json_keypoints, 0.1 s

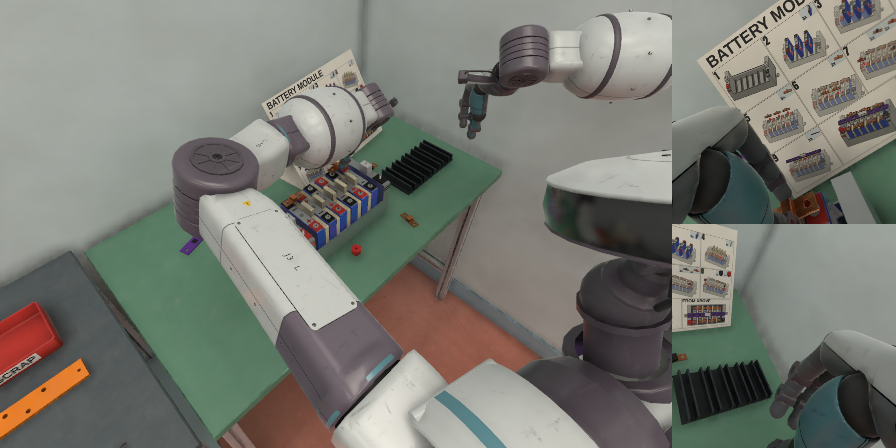R 637 -338 300, -1 0 -100, 84 -54 0, 21, tips 21 37 154, 34 79 155, 9 79 155. L 844 -80 154, 0 0 -100, -92 -39 0, 5, tips 21 -41 153, 24 -75 155, 9 -56 78. Base. Camera 101 331 850, 58 -32 -75, -50 -87 -2
{"right": {"points": [638.3, -337.8, 419.7, 620.1, -326.9, 299.8, 654.7, -349.3, 299.6], "thumb": [21.5, 37.4, 153.8], "index": [33.8, 79.0, 154.9], "middle": [8.7, 79.0, 155.0]}, "left": {"points": [844.2, -80.1, 273.9, 833.0, -85.0, 153.9, 855.6, -75.5, 153.9], "thumb": [21.2, -40.8, 153.0], "index": [23.6, -75.5, 155.4], "middle": [9.1, -56.1, 78.4]}, "base": [0.0, 0.0, 0.000]}

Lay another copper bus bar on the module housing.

{"right": {"points": [638.3, -337.4, 419.9, 620.1, -326.5, 300.0, 654.8, -349.0, 299.8], "thumb": [21.3, 37.5, 153.8], "index": [33.8, 78.8, 154.9]}, "left": {"points": [843.5, -79.7, 269.9, 835.2, -84.1, 149.9, 853.7, -76.6, 150.0], "thumb": [23.1, -54.3, 148.9], "index": [25.7, -60.9, 151.1], "middle": [9.1, -56.1, 78.3]}, "base": [-0.1, 0.1, 0.000]}
